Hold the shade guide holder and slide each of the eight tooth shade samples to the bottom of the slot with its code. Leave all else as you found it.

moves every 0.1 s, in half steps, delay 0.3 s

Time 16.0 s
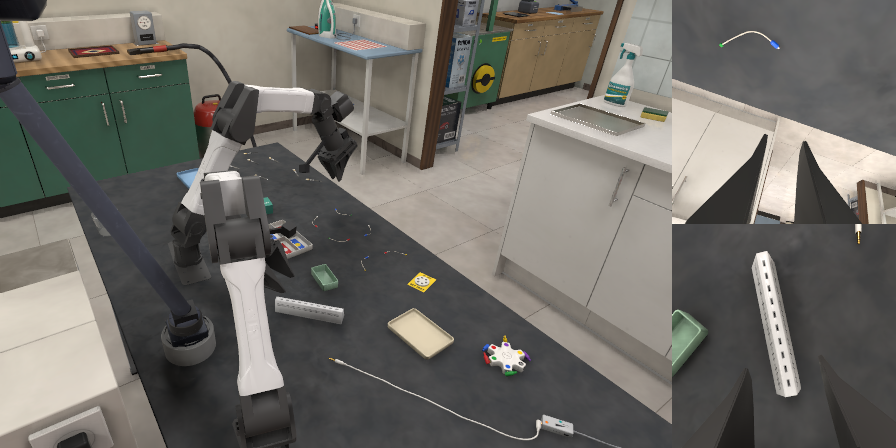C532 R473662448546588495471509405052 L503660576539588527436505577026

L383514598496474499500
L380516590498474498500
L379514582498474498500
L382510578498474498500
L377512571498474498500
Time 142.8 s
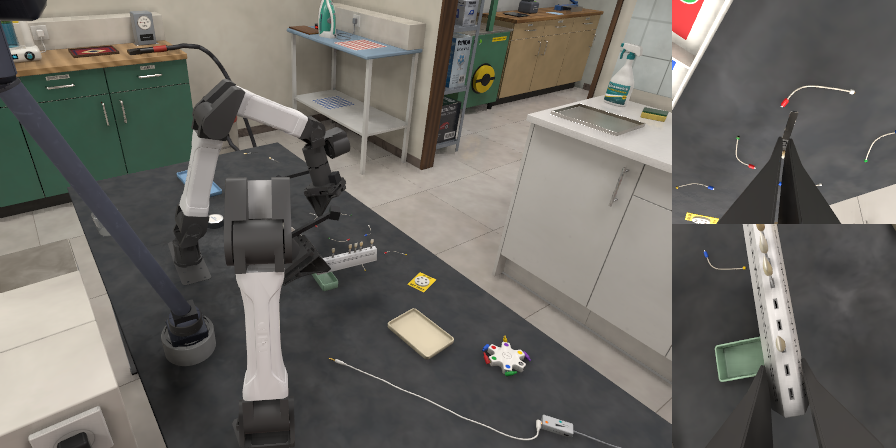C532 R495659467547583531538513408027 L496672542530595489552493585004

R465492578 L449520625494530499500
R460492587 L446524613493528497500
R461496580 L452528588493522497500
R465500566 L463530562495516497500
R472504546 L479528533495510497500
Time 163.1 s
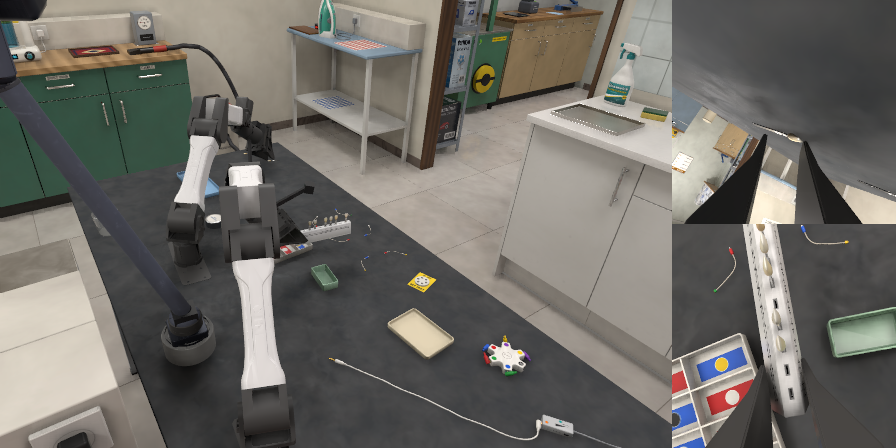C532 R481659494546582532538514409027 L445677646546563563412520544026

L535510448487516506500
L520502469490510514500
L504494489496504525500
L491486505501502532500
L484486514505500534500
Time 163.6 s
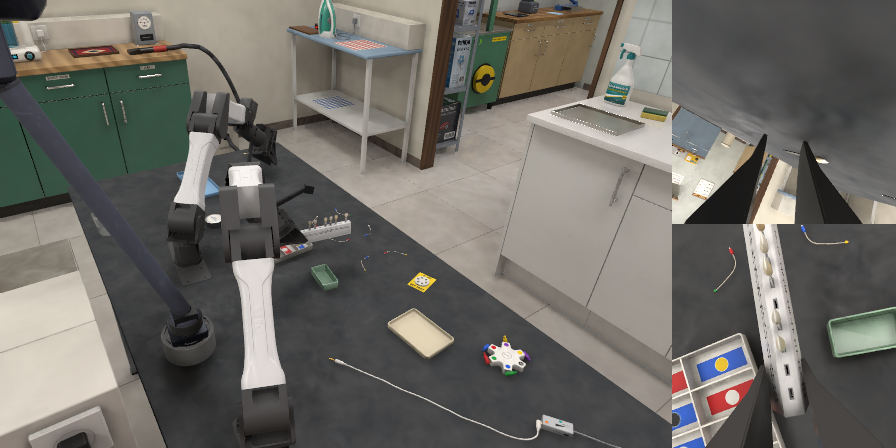C532 R481659494546582532538514409027 L451678636549569554418515555026

L488490514504500530500
L490494512503500524500
hold
L496500501501502508500
hold
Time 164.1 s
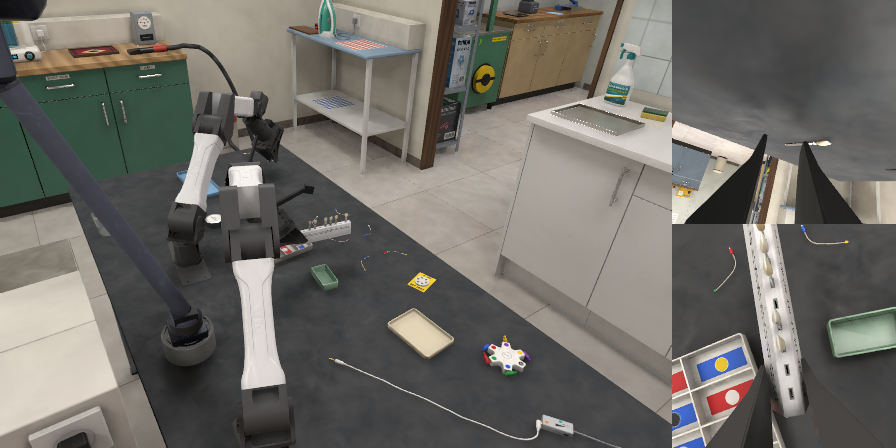C532 R481659494546582532538514409027 L449675637534576555417497555026

hold
L496506515499500490500
L492510531497498480500
L491514548498498470500
L487516550497500468500
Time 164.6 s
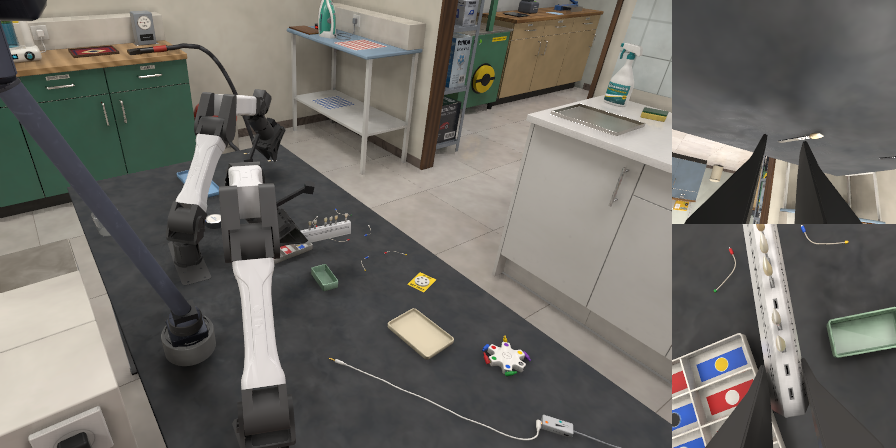C532 R481659494546582532538514409027 L448674638529577556417491555026

L489518538499500476500
L493518523500500484500
L493518509
L500516502
L507512493
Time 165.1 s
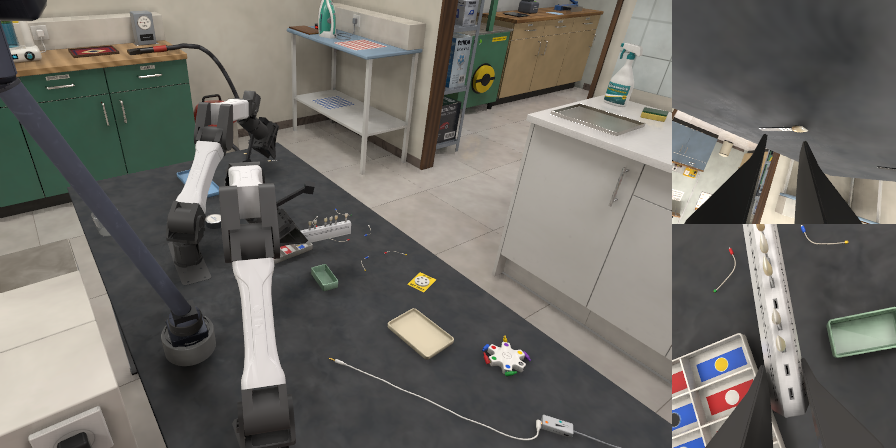C532 R481659494546582532538514409027 L446677648544570556417508555026

L514512484500500500500
L522512471
L530514459
L539510452
L541508452488504498500
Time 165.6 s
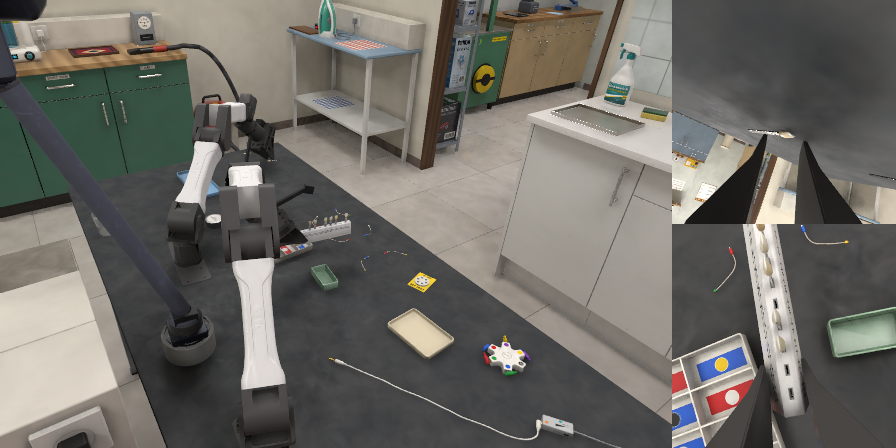C532 R481659494546582532538514409027 L446678649545568559417507555026

L528498470490504512500
L506490489494502525500
L494482503498502531500
L489484506500500528500
hold
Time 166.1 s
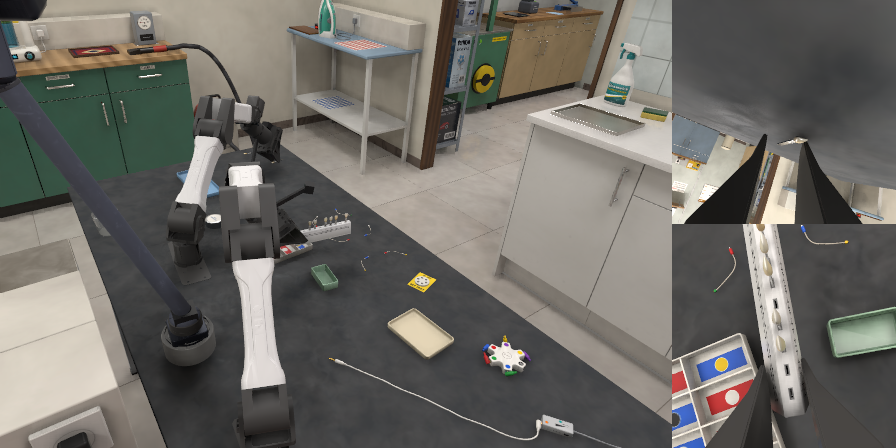C532 R481659494546582532538514409027 L452677643542570558417504556026

L496498499497500508500
hold
hold
L497506505502508500492
L495510509504514497500
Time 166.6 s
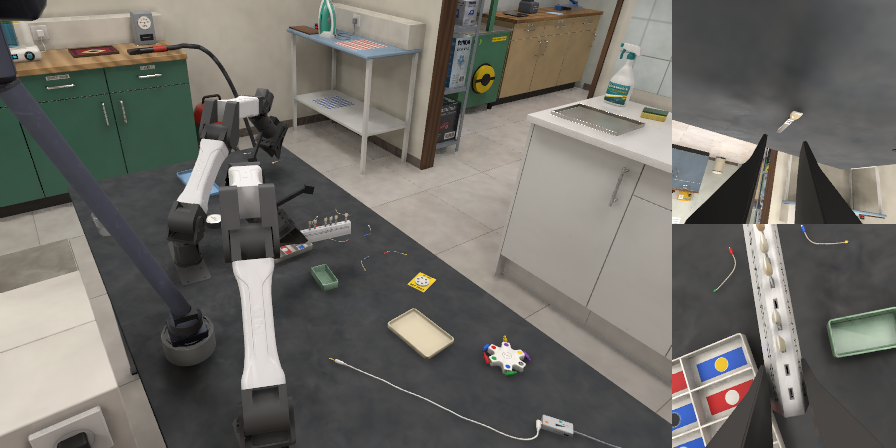C532 R481659494546582532538514409027 L451674644531575558417491556026

L501516510505520495500
L501520510506522497500
L501522506504518497500
L500522502
L500518500
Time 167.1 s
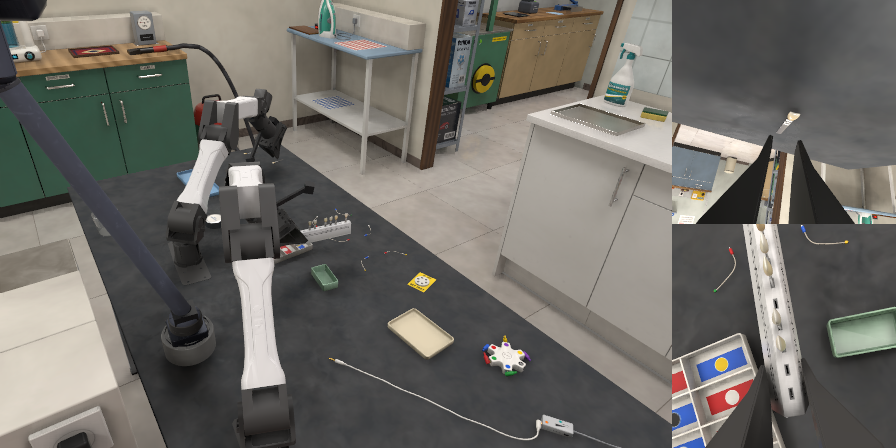C532 R481659494546582532538514409027 L450676646537574556422491562018

L500514500
hold
hold
L500508502500502500488
hold
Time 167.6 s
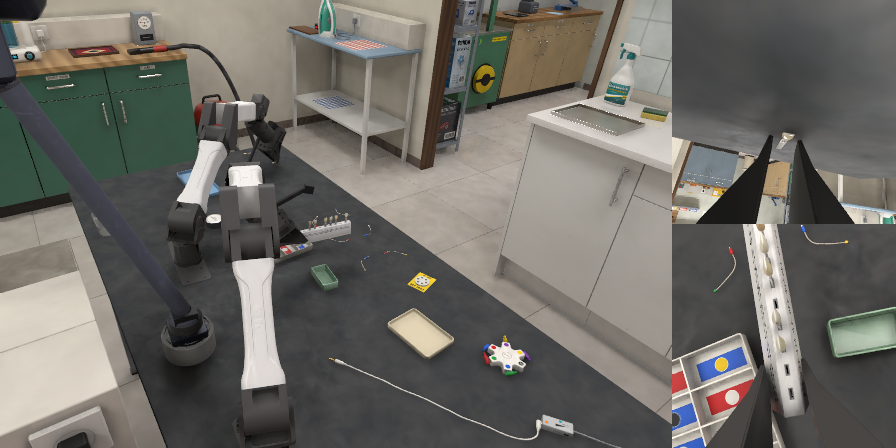C532 R481659494546582532538514409027 L450679646541573555426491567018

hold
L500506500
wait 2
L500496500
L504482499
L519470489495500497500
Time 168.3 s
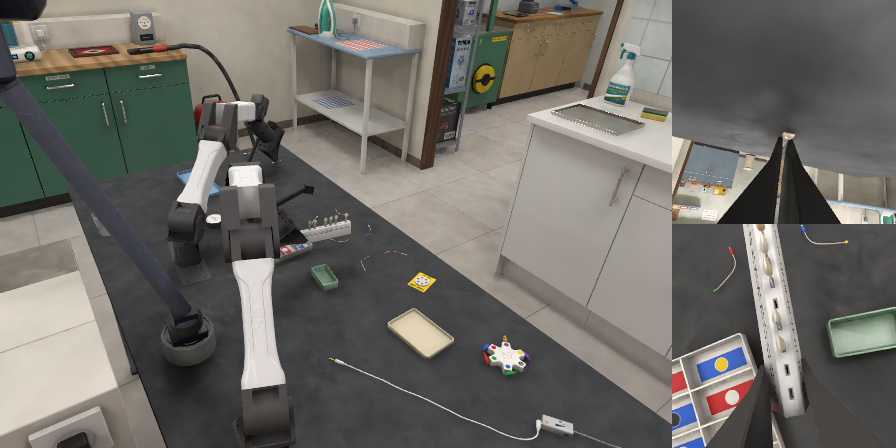C532 R481659494546582532538514409027 L450679646541572555426491567004

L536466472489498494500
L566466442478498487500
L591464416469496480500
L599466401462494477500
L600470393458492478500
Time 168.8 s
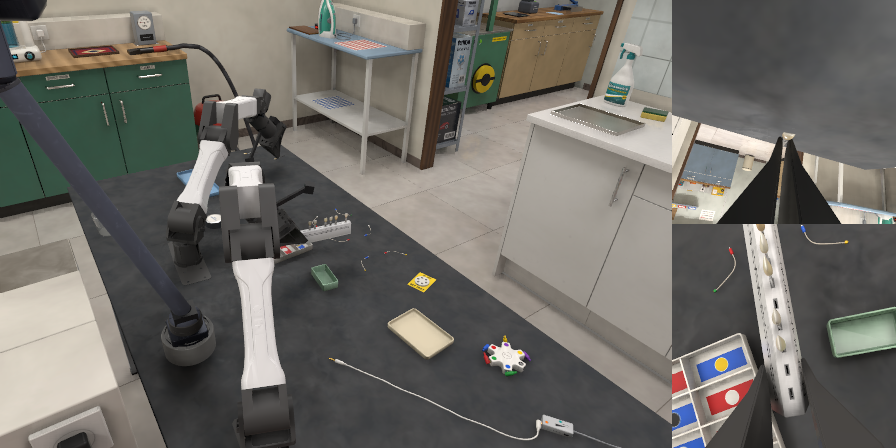C532 R481659494546583532538514409027 L455673643543574553425496566004

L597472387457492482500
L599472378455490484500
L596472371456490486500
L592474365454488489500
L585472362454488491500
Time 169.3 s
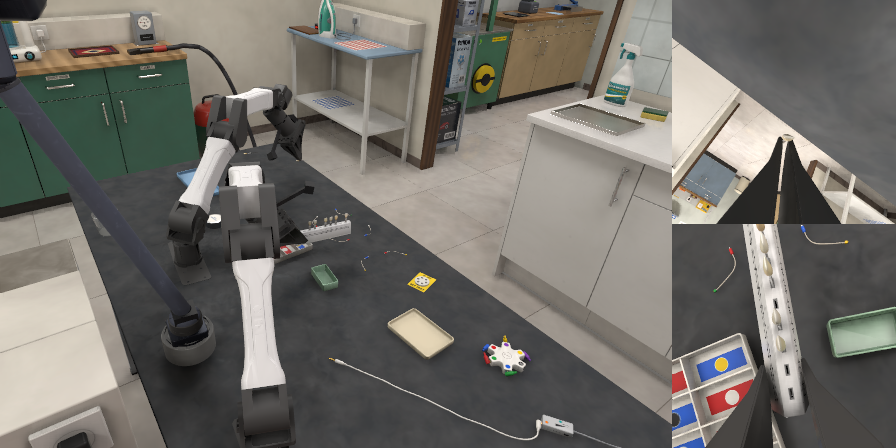C532 R481659494546583532538514409027 L480666617553579529424530557004

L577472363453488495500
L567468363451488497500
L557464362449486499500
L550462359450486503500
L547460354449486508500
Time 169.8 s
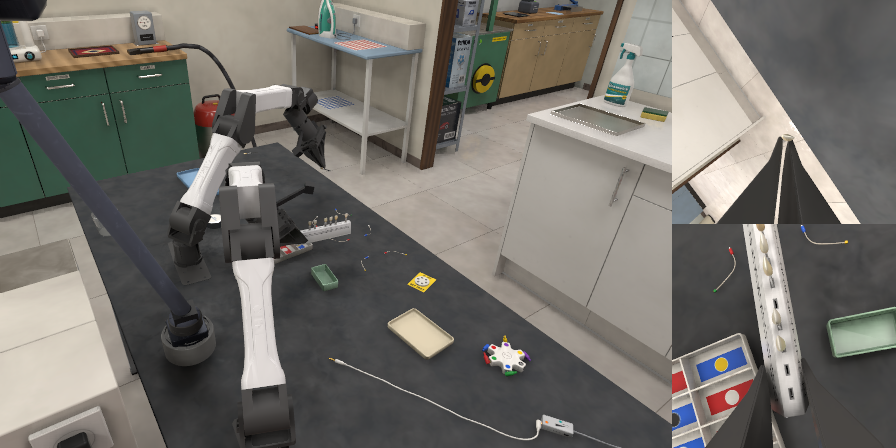C532 R481659494546583532538514409027 L499660587557582504422552534004

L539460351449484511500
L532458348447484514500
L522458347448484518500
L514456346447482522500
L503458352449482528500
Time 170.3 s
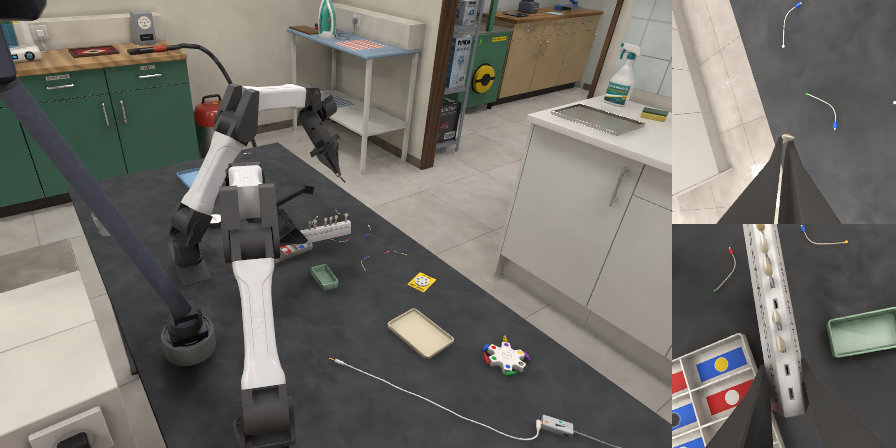C532 R481659494546583532538514409027 L509652553553582478416554502004

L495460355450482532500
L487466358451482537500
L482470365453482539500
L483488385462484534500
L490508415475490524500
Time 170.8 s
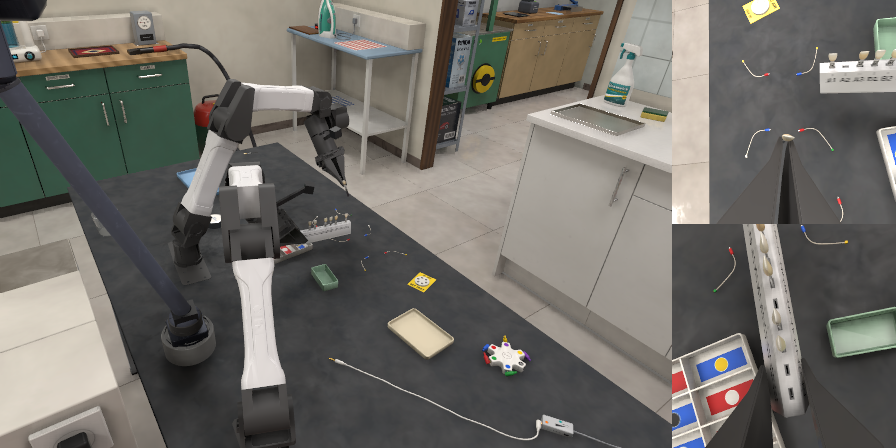C532 R481659494546583532538514409027 L511643519540578451409529472004

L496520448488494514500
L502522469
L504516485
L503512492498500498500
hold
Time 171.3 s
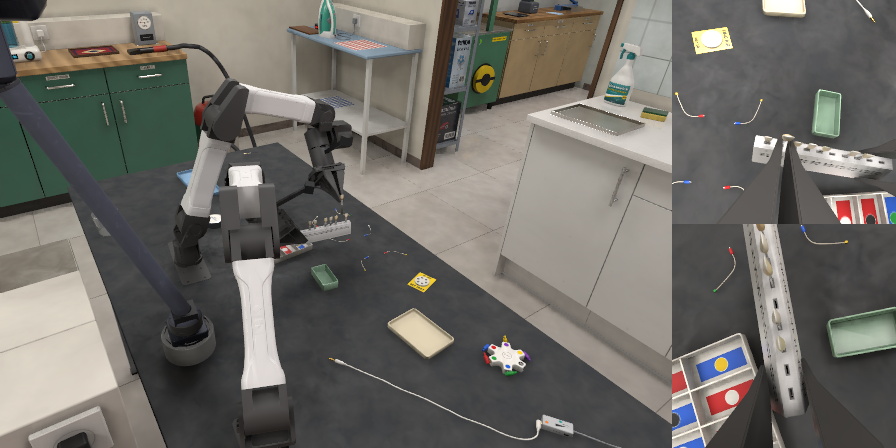C532 R481659494546583532538514409027 L509644501530574440408506461004

L502500498
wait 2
L500498500511498504500
L498500502520498509500
L499506506519500507500
L501510506
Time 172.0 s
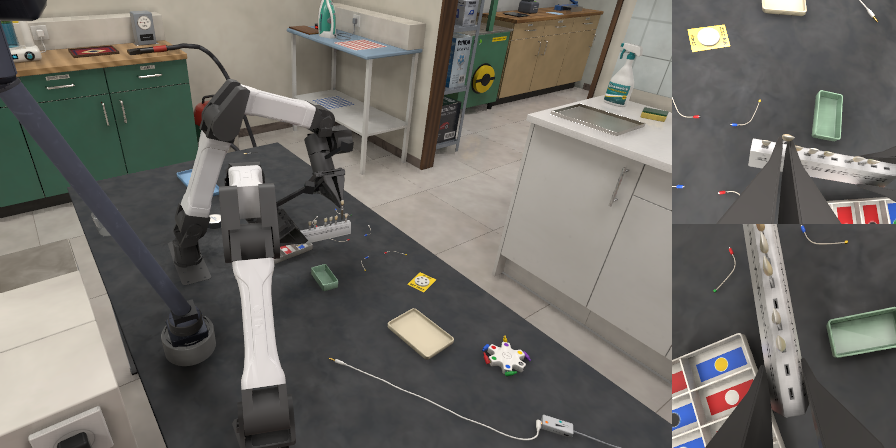C532 R481659494546583532538514409027 L509646500530574440408505461004

L501508504502500502500
hold
L500504500
hold
hold
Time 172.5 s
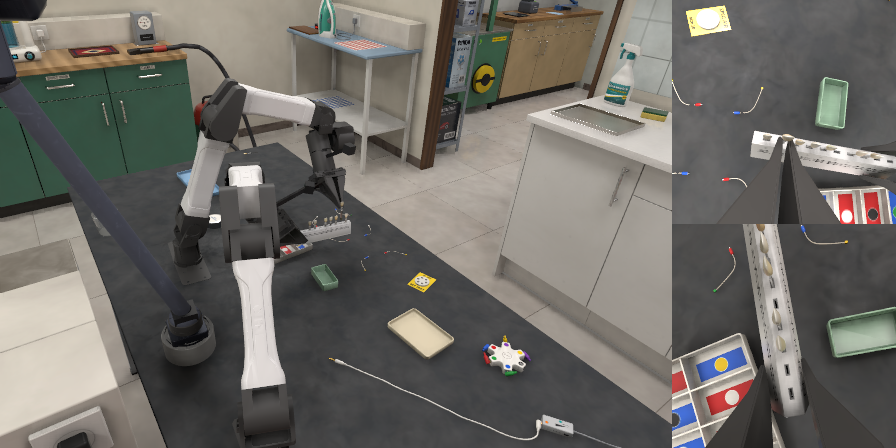C532 R481659494546583532538514409027 L509647501527581447408506461004

L501502496
L501502494
L501504494
L502506498
L500510500
L498510502
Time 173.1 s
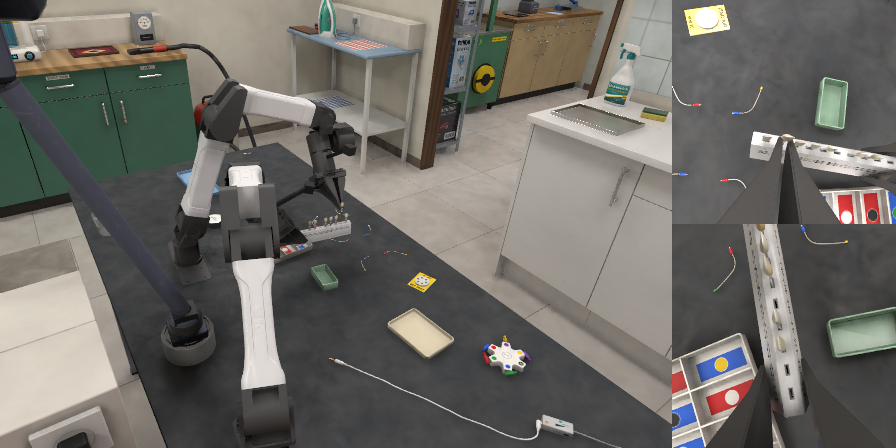C532 R481659494546583532538514409027 L509648500527581447408505462004

L498512502
L501510504
L501508504
R506494501501502496500
hold
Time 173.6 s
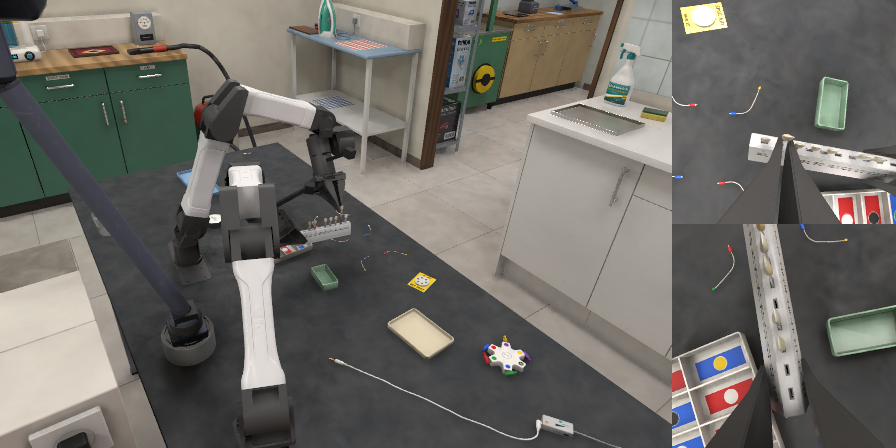C532 R480660493546583532538514409027 L509650500527580447408505461004

hold
L502494500
L502482498
L500472502
L497472508504500499500
L497488508
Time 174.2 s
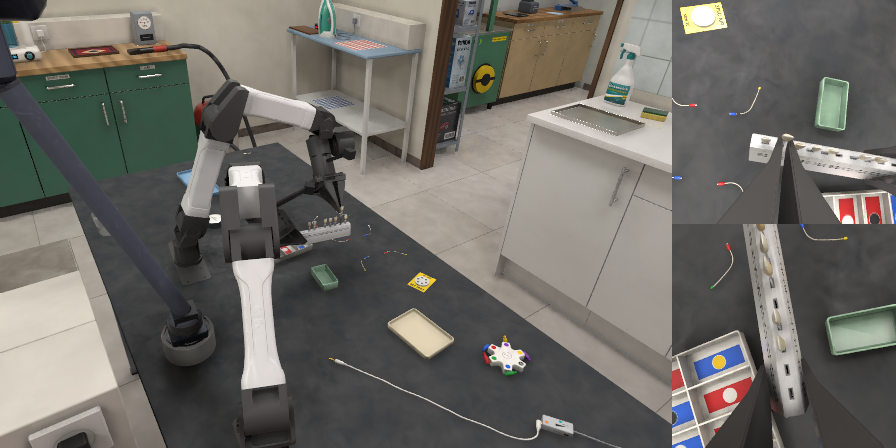C532 R480660493546583531538514409027 L509649500527580447408505462004

L499504504502500500500
L498510502
L498508502
L500504502
hold
